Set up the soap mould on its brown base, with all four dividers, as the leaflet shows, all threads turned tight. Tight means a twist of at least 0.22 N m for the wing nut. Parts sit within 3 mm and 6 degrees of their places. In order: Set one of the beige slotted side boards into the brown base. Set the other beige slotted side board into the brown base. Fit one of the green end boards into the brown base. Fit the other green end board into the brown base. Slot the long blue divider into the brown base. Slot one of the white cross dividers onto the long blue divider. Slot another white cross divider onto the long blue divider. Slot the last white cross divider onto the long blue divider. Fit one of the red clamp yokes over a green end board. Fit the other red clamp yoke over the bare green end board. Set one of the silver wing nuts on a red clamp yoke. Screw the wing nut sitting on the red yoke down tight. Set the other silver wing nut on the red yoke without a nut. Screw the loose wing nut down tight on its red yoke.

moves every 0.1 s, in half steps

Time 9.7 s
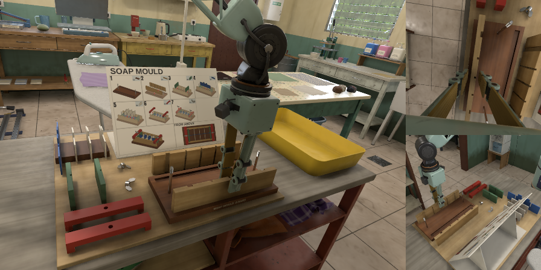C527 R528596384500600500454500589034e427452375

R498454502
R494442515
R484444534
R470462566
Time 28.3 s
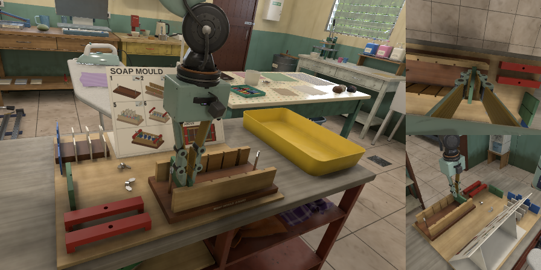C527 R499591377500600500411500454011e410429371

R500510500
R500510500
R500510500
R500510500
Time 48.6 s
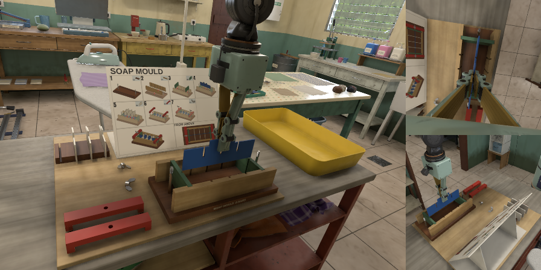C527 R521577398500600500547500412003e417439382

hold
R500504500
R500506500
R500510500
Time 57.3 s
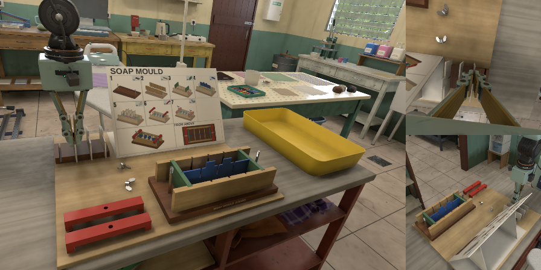C527 R412598418500600500411500454003e374403400

R500476500
R500450500
R502420498
R514408496
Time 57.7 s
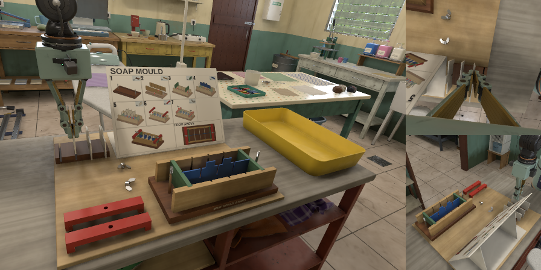C527 R412589418501600501411501453003e365397396

R541412487498500502500
R572430477
R599458469
R612478465
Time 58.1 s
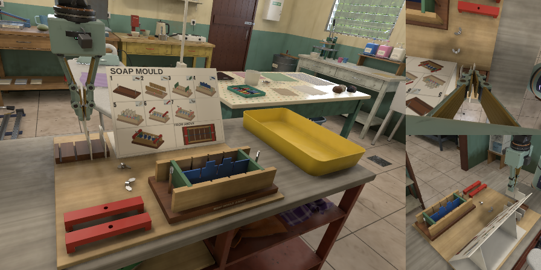C527 R423574414499600500412500453003e361393389

R618496464
R618502462
R616504461
R616504463
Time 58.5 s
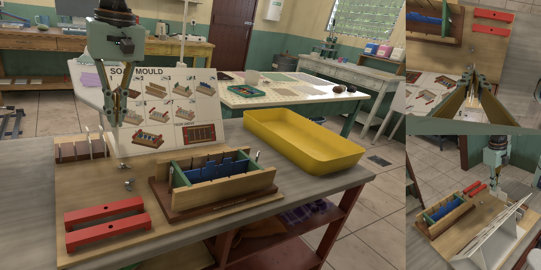C527 R450572405497600501412498453003e375401385

R618504462
R618504462
R618506462
R616504463
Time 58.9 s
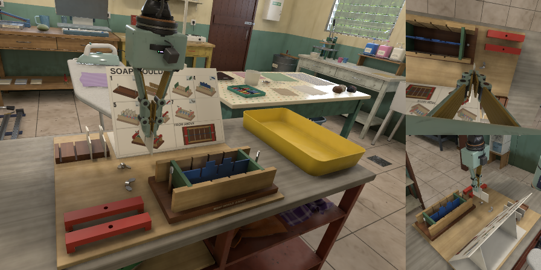C527 R472573398497600500412498453003e390411381

R616504463
R616506461
R616510463
R608514466
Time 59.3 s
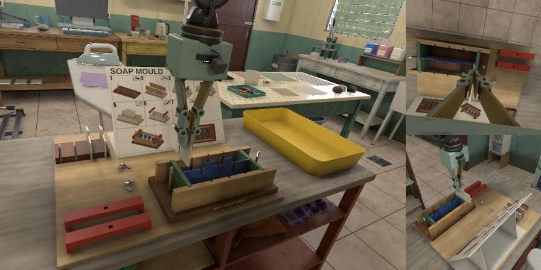C527 R499573389497600500412497453003e404423377

R581520475
R554524483499500492500
R527516490
hold
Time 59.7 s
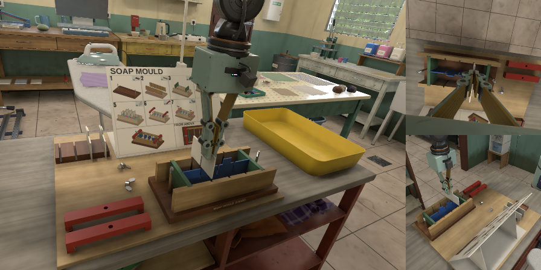C527 R512577385499600500412499453003e412432375

hold
hold
R500502500
R500506500
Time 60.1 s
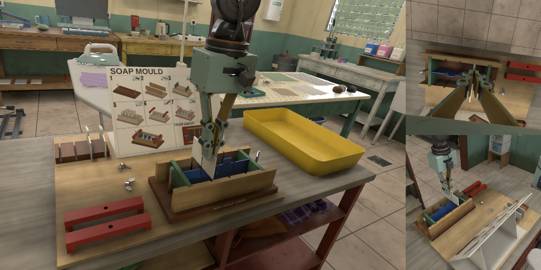C527 R512577385500600500411500453003e411431375

R500510500502500502500
R502512500
R502510500
R500510502
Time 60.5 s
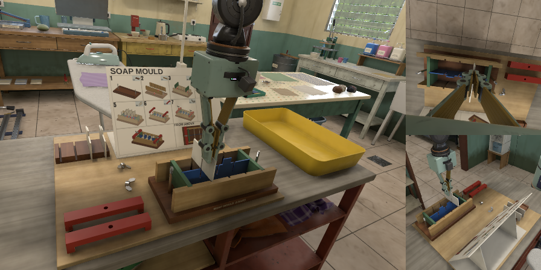C527 R512579385499600501412500453003e413432374

R498510500
R500512500
R500510500
R500510500
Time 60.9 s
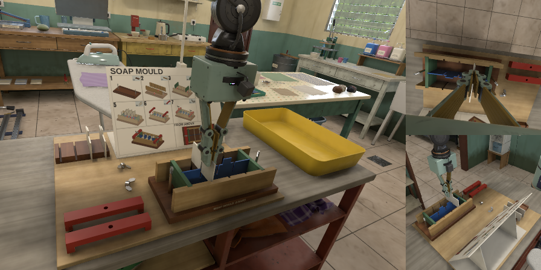C527 R512582385500600501411500453003e413433375

R500510500
R500510500
R500510500
R500510500
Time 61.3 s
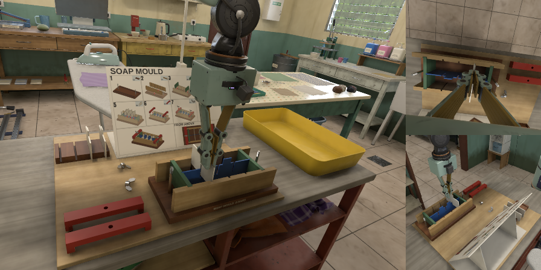C527 R512584385500600501411500453003e414434375

R500512500
R500512500
R500510500
R500510500
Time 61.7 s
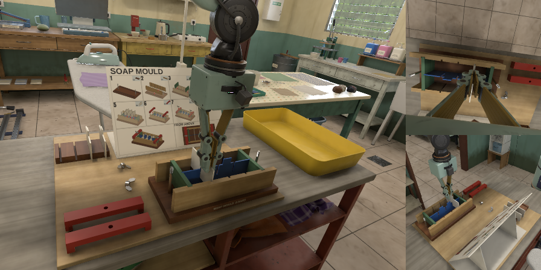C527 R512586385500600501411500453003e415435375

R500510500
R500512500
R500512500
R500510500
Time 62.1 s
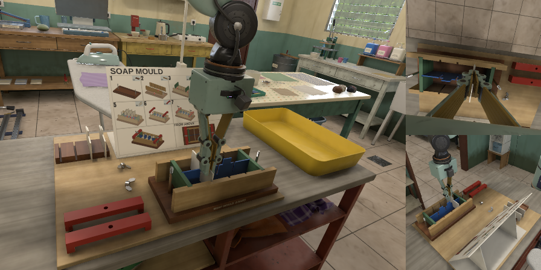C527 R512589385500600501411500453003e416437375

R500510500
R500510500
R500510500
R500510500
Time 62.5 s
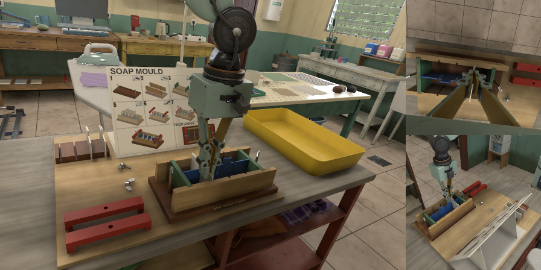C527 R512591385499600501411500453003e417438375

R500510500
R500512500
R500510500
R500510500
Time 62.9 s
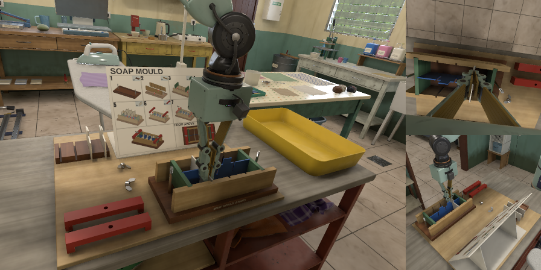C527 R512594385500600501411500453003e418439375

R500510500
hold
hold
R500504500500500500512
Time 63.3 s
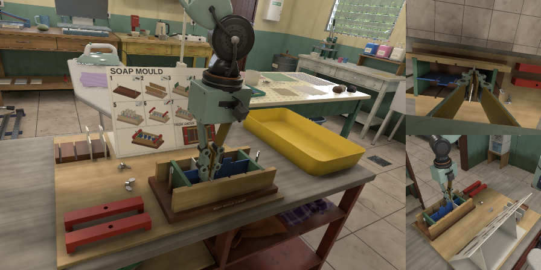C527 R512594385500600501411500453003e418439375

hold
hold
hold
R500496500
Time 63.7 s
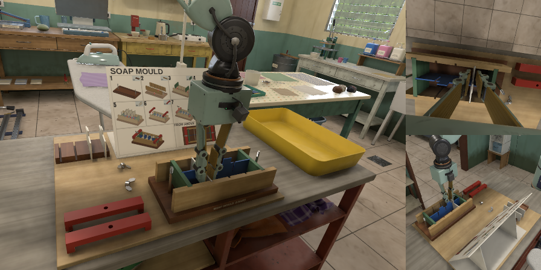C527 R512595385500600501411500453018e418440375

R500474500
R498450500
R487426506
R471418512
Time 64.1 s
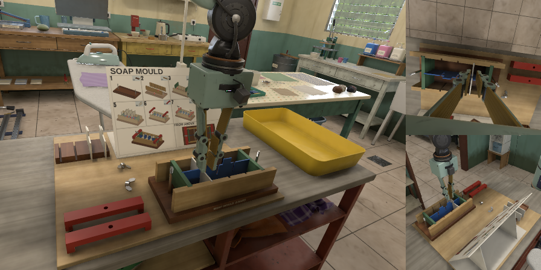C527 R510583386500600501411501453018e414434375

R439428526
R410448536
R389476545
R383494547
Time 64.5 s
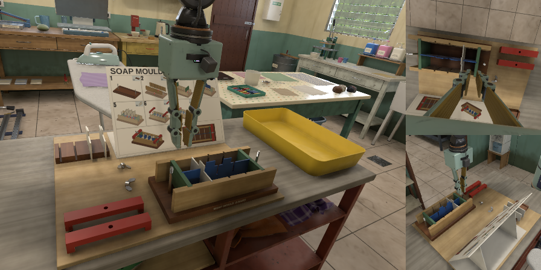C527 R493574393502600501411502454018e399418378

R383504549
R381504550
R381504548
R381506548
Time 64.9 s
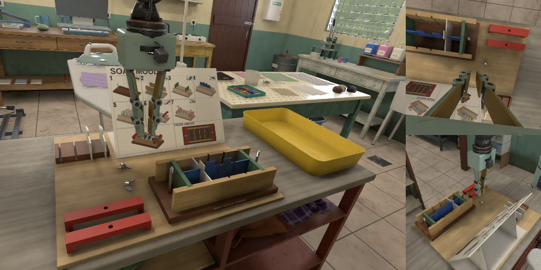C527 R465575404502600500411502454018e385407384

R381506550
R381506550
R381508548
R383512547501500504500
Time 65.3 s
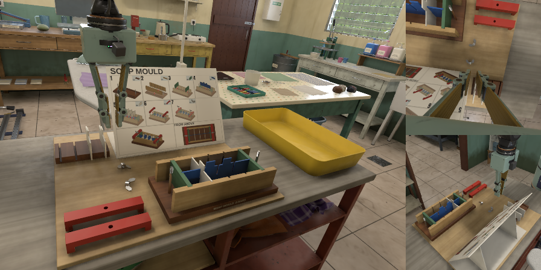C527 R440577415502600500411502454018e371399390

R391522544
R404532539
R435542527
R464542515
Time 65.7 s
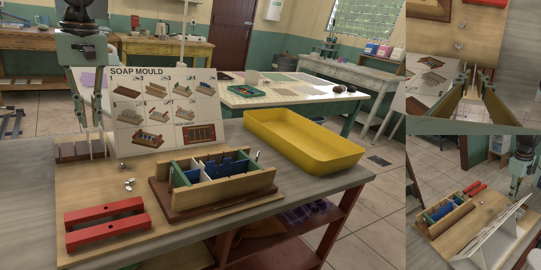C527 R422584422502600499411502454018e365397397

R485528506
R496510502
hold
hold
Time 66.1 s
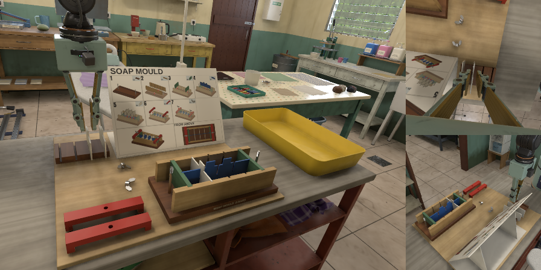C527 R421586422501600500411501454018e367399398

hold
hold
R500520500
R500538500500500502500
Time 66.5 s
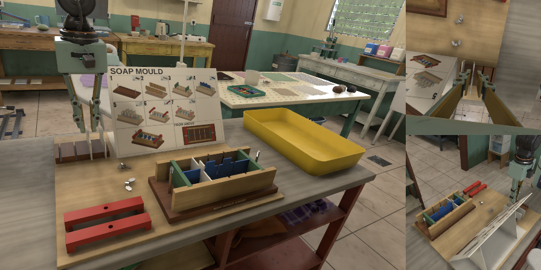C527 R421589422500600500411500454018e368400398

R502544502
R500538500
R500532500
R500530500
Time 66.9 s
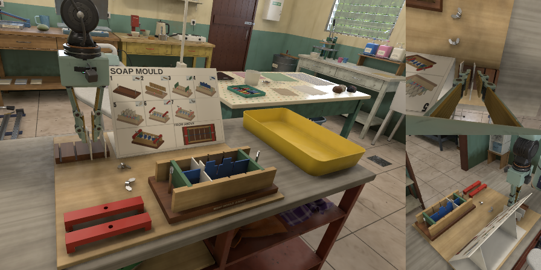C527 R421597423499600500411499454018e375405401

R498518500
hold
hold
R500500500500500500482
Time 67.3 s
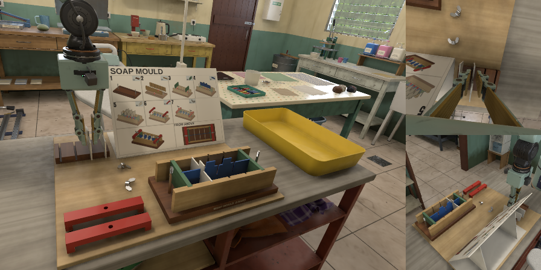C527 R421598423500600500411500454018e377406402

hold
hold
hold
hold
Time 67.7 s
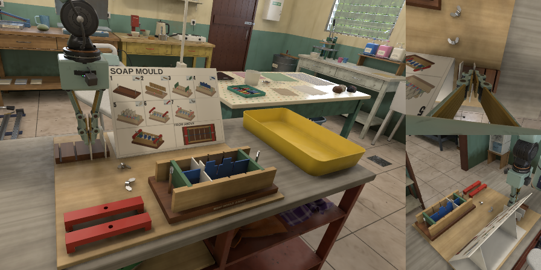C527 R421598423499600500411500454003e377406402

hold
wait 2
R500474500
R502444500
R500408498
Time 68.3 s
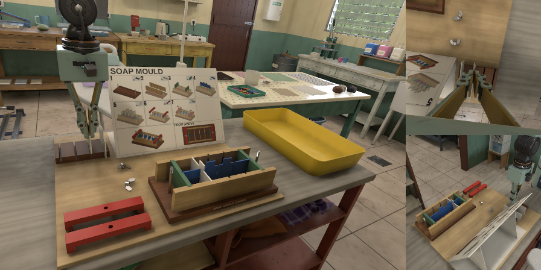C527 R421590423500600500411500454003e373403400

R506394497
R524392485
R553406473
R581436457
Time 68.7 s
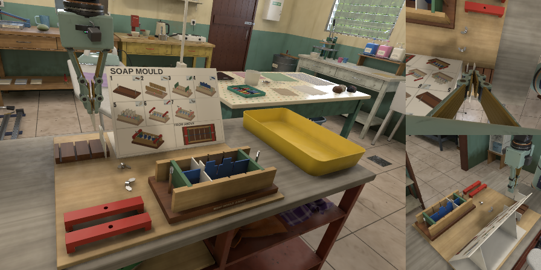C527 R429569418500600501411500454003e359393391

R604466444
R618490442
R620500448
R623504456
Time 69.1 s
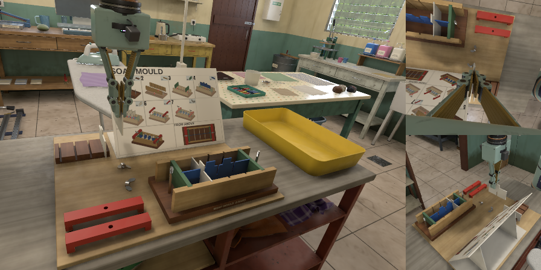C527 R449566408497600501411498453003e371398385

R628506463
R630506473497500494500
R630506479
R631506483
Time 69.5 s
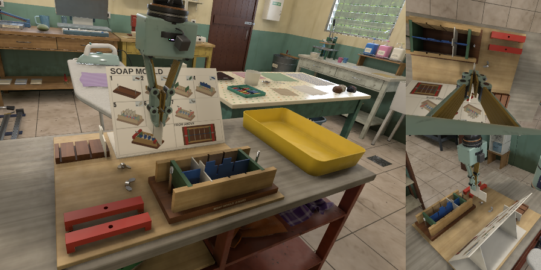C527 R480566401497600500412497453003e388409383

R633506487
R634508491
R632510495
R632510495
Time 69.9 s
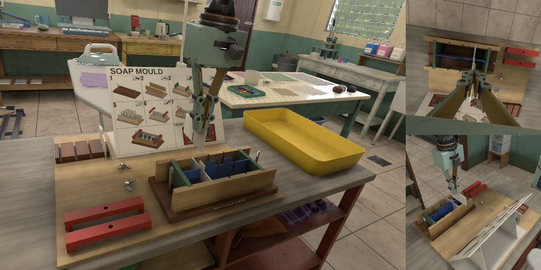C527 R508567400497600500412497454003e405425382

R630514493
R624524494
R614536495501500492500
R580546498
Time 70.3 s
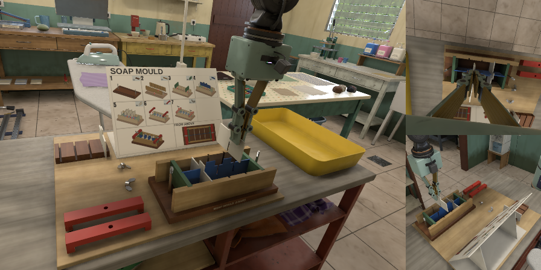C527 R532572398497600500411497454003e423447382

R546548500
R518530500
R506512499
R500500500
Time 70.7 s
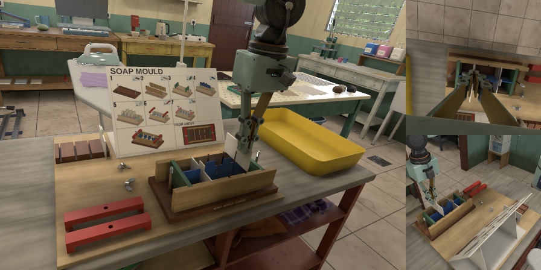C527 R536577398500600500411500454003e426453382

hold
hold
hold
R500504502
R500506502
